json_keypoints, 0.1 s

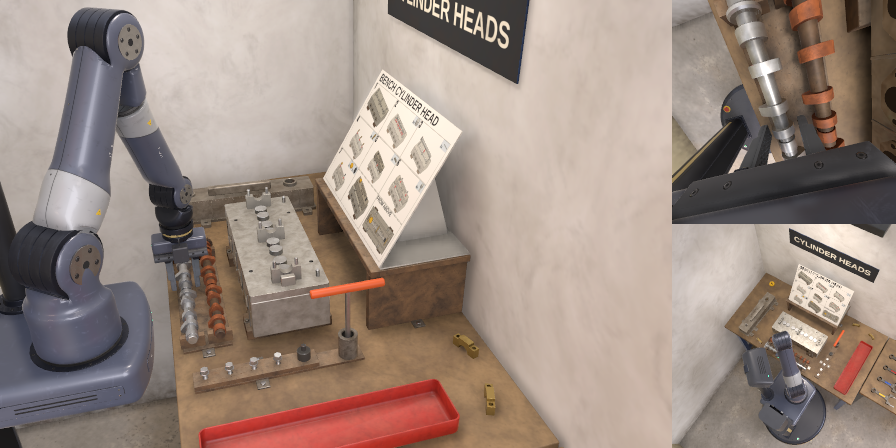R 245 238 12, 0 0 -100, 100 2 0, 40. Base. Camera 284 -941 793, 22 84 -49, 97 -26 -1
{"arm": {"points": [245.1, 238.8, 132.0, 215.0, 237.7, 12.0, 274.8, 239.1, 11.9]}, "base": [0.0, 0.0, 0.000]}

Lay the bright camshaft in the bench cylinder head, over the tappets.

{"arm": {"points": [245.7, 237.8, 131.5, 230.4, 238.0, 11.5, 260.2, 238.6, 11.4]}, "base": [0.0, 0.1, 0.000]}
